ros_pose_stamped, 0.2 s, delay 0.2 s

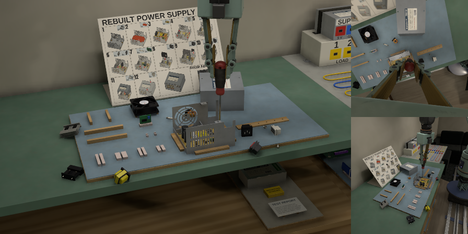R 780 499 213, 2 -1 -100, -80 -60 0, 30. Base. Camera -223 1558 816, 67 -59 -46, -67 -74 -3
pose: {position: {x: 0.7805, y: 0.4989, z: 0.2134}, orientation: {x: 0.895, y: -0.445, z: 0.011, w: 0.003}}
gripper: {position: 0.0304}
base: {forward: 0.0000, left: 0.0000, turn_left: 0.000}

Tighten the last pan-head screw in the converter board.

pose: {position: {x: 0.7823, y: 0.4997, z: 0.2142}, orientation: {x: 0.990, y: -0.143, z: 0.011, w: 0.000}}
gripper: {position: 0.0211}
base: {forward: 0.0001, left: 0.0001, turn_left: 0.000}
